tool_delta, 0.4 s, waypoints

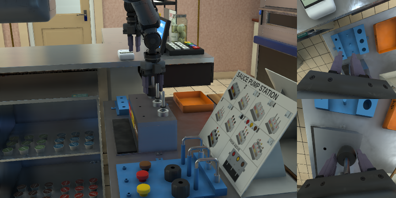R 12 412 1410, 0 100 0, 89 0 46, 58. L -73 286 1681, 0 100 0, 93 0 -36, 26. Base. Camera 561, -1 31 95, 100 2 0

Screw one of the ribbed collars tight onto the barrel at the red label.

R500500500500500522488 B500500500
